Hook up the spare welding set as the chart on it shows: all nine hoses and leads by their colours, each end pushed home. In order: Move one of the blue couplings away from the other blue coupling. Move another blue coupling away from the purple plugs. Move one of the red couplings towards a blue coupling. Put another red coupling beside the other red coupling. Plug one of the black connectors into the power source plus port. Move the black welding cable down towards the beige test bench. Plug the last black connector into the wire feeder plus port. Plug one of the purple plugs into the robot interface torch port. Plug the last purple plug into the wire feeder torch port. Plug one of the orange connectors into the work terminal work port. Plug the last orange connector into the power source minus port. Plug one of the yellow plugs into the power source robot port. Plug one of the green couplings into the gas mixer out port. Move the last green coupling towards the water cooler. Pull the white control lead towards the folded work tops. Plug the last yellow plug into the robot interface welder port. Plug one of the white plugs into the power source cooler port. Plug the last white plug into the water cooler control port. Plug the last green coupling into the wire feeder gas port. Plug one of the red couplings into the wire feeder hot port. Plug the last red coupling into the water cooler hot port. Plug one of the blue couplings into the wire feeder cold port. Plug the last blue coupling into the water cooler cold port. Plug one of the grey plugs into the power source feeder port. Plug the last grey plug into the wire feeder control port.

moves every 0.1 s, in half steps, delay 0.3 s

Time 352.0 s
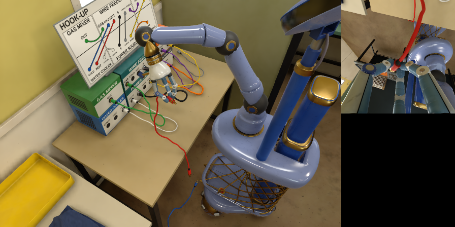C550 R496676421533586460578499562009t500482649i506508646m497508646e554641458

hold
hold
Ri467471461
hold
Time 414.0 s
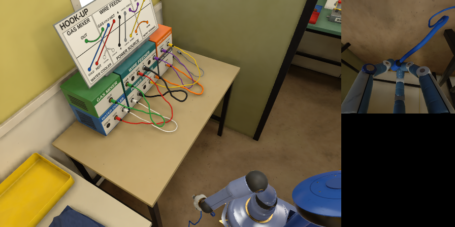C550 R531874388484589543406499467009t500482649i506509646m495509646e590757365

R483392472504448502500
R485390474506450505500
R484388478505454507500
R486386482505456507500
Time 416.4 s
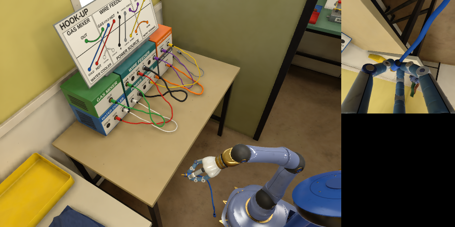C550 R517750370424565495506500400009t500482649i506508646m496509646e634751385

hold
Ri468471462
hold
hold
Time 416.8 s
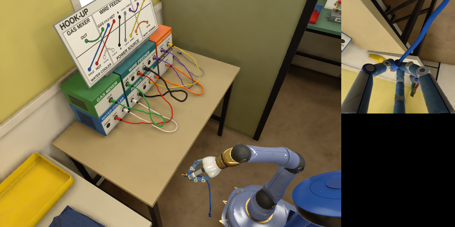C550 R517750370424564495506500400009t500482649i506508646m496509646e634751385

hold
R500498500
R500494500e499494506
R500486500e499486506
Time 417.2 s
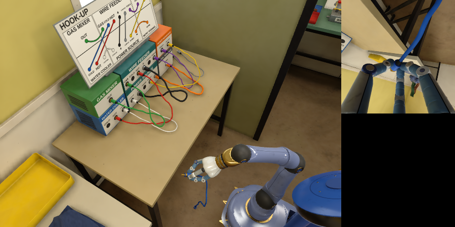C550 R517750370424564495506500400009t500482649i506508646m496509646e634751385

R500480500e500480502
R500474500e500474500
R500468500e500468500
R500462500e500462500
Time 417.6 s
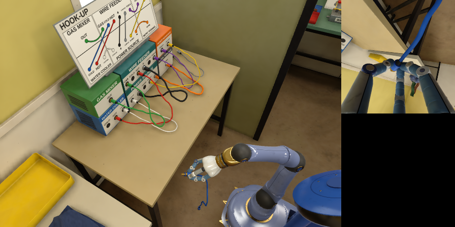C550 R517748370424564495506500400009t500482649i506508646m496509646e634749385

R500458500e500458500
R500452500e498456498
R500446500e494456495
R500448500e496458498
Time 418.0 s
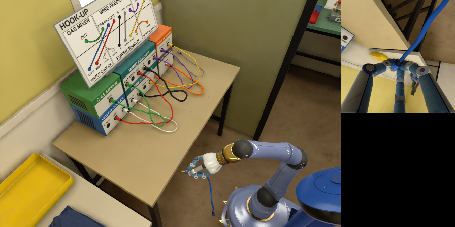C550 R517741370424564495506500400009t500482649i506508646m496509646e634743385

R500458500e500458500
R500458500i468470461e500458500
R500456500e500458500
R500458500e500458500
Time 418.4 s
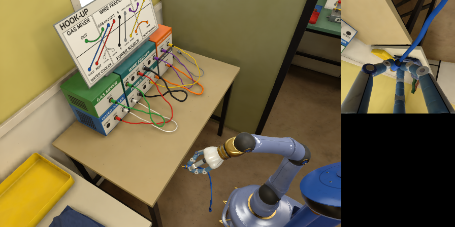C550 R517729370424564495506500400009t500482649i506508646m496509646e633733385

R500458500e500458500
R500460500e502458500
R500458500e502458500
R502454500e500458500
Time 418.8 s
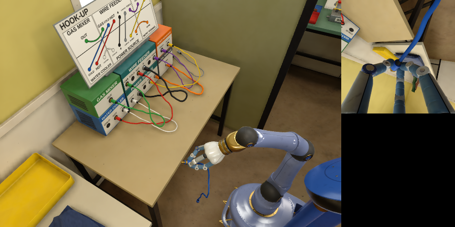C550 R517720370424564495506500400009t500482649i506508646m496509646e633724385

R500456500e500458500
R500458500e500458500
R500458500e500458500
R500456500e500458500
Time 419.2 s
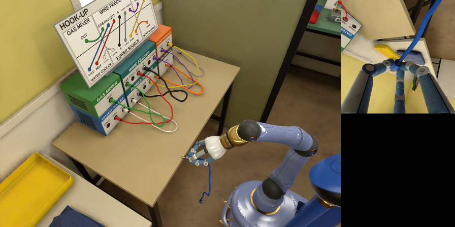C550 R517710370424564495506500400009t500482649i506508646m496509646e633714385

R500456500e500458500
R500458500e502458500
R500456500e500458500
R500458500e500458500
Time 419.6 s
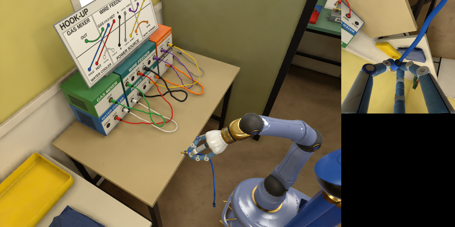C550 R517701370424564495506500400009t500482649i506508646m496509646e633705385

R500458500e500458500
R502458500e502458500
R500456500e500458500
R500458500e500458500
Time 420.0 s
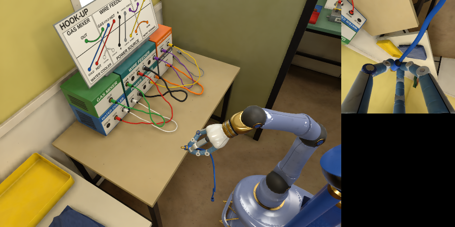C550 R517692370424564495506500400009t500482649i506508646m496509646e633696385

R500458500e500458500
R502456500e500458500
R500456500i467470460e500458498
R500458500e500458500
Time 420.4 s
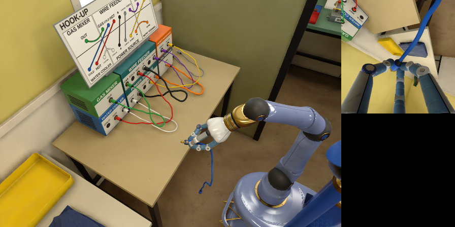C550 R517684370424564495506500400009t500482649i506508646m496509646e633686385

R500456502e500458500
R500458502e500458500
R500458500e500458500
R500458500e500458500
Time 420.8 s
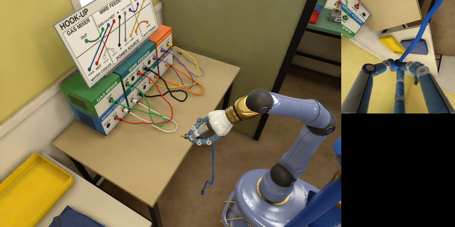C550 R517673370424564495506500400009t500482649i506508646m496509646e633677385

R500456500e500458500
R500456500e500458500
R500458500e500458500
R500458500e502458500
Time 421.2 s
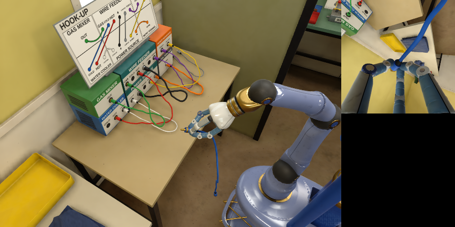C550 R517664370424564495506500400009t500482649i506508646m496509646e633668385

R500462500e504458500
R502468500e506460503
R502474500e506468503
R500480500e502478500
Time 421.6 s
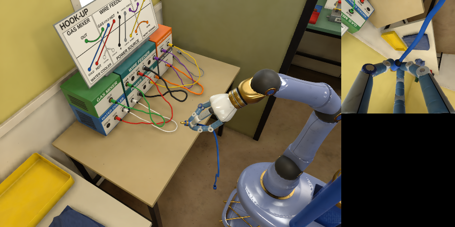C550 R517656370424564495506500400009t500482649i506508646m496509646e633658385

R500488500e498488500
R500494500
hold
hold
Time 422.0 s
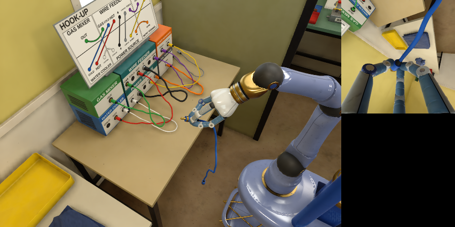C550 R517650370424564495506500400009t500482649i506508646m496509646e634651385

hold
hold
hold
R500494500
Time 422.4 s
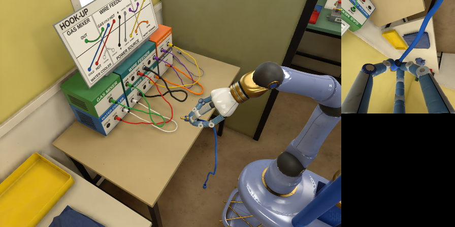C550 R517650370424564495506500400009t500482649i506508646m496509646e634651385

R500484500e500486500
R500472500e502470500
R500460500e502460500
R500450500t500537477i467470459e498458498
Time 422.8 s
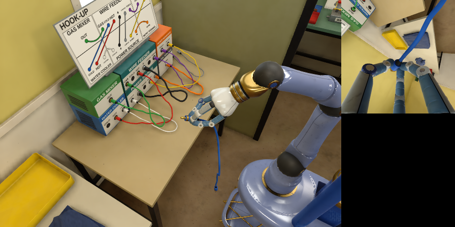C550 R517649370424564495506500400009t500482649i506508646m496509646e634651385

R500446500e494456497
R500448500e496458498
R500454500e498458498
R500458500e500458500
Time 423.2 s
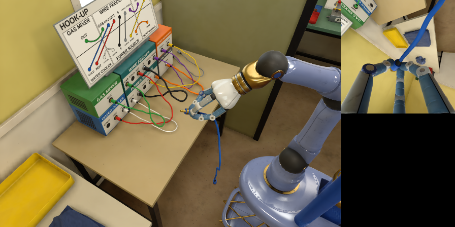C550 R517640370424564495506500400009t500482649i506508646m496508646e634643385

R500458500e502458500
R502458502e502458500
R502458500e502458500
R500458500e500458500
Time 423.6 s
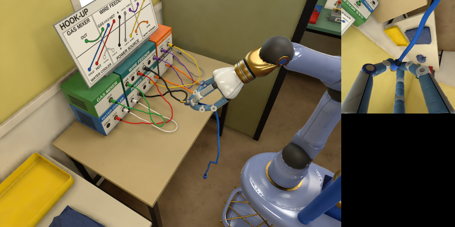C550 R517630370424564495506500400009t500481649i506507646m496508646e633634385

R500456500e498458500
R500458500e500458500
R500458500e500458500
R500460500e500458500
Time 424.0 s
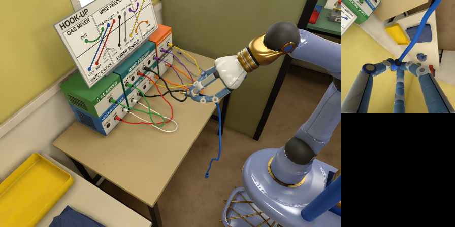C550 R517620370424564495506500400009t500481649i506507646m496508646e633624385

R500466500e504460502
R500478500e506468503
hold
R500496502
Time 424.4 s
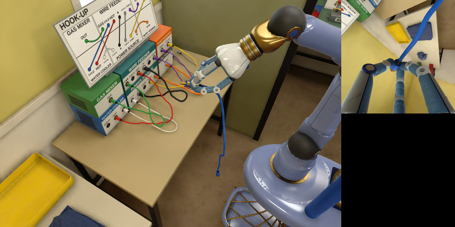C550 R517612370424564495506500400009t500481649i506507646m496508646e633615385

hold
hold
hold
hold
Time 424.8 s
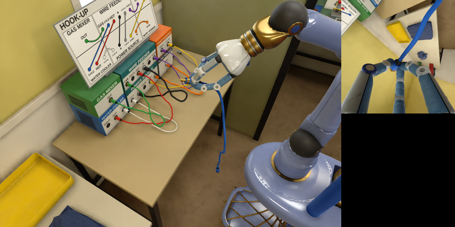C550 R517610370424564495506500400009t500481649i506507646m496508646e634611385

hold
hold
hold
hold
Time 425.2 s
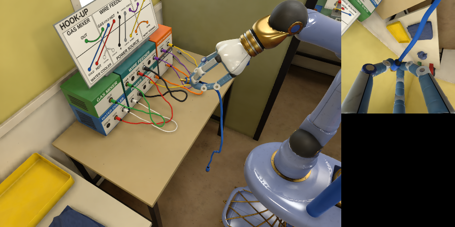C550 R517610370424564495506500400009t500481649i506507646m496508646e634611385

hold
hold
hold
hold
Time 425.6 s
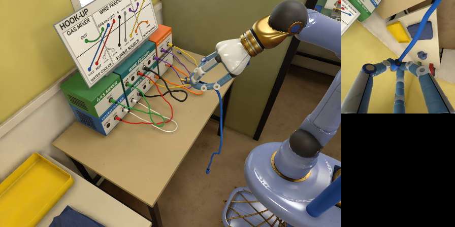C550 R517610370424564495506500400009t500481649i506507646m496508646e634611385

hold
hold
hold
hold
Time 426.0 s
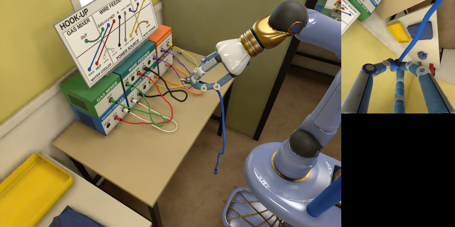C550 R517610370424564495506500400009t500481649i506507646m496508646e634611385

hold
hold
hold
hold
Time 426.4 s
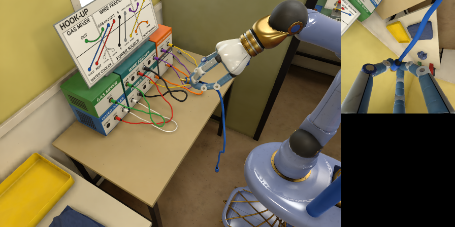C550 R517610370424564495506500400009t500481649i506507646m496508646e634611385

hold
hold
hold
hold
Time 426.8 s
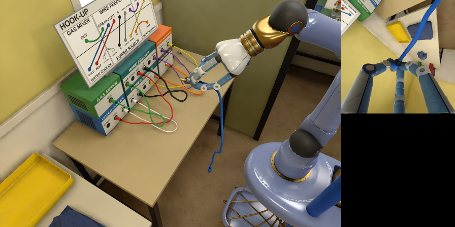C550 R517610370424564495506500400009t500481649i506507646m496508646e634611385

hold
hold
hold
hold
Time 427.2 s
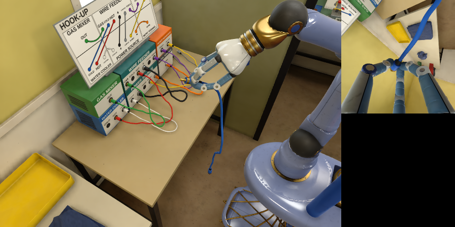C550 R517610370424564495506500400009t500481649i506507646m496508646e634611385

hold
hold
hold
hold
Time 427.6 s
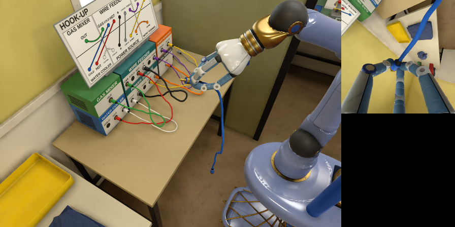C550 R517610370424564495506500400009t500481649i506507646m496508646e634611385

hold
hold
hold
B502500500
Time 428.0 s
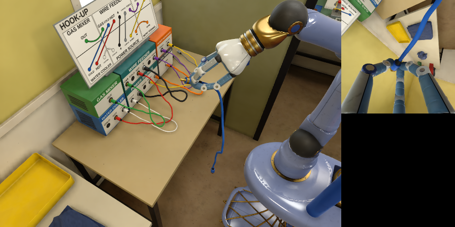C550 R517610370424564495506500400009t500481649i506507646m496508646e634611385

B509500500
R500500500 B518499500
B523499500
B519499500
B510499500
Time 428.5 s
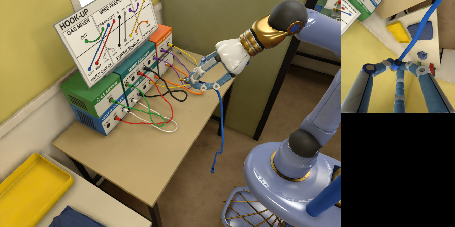C550 R516609371423564495506500400009t500481649i506507646m496508646e633611386

hold
B502500500
B503500500
B503500500
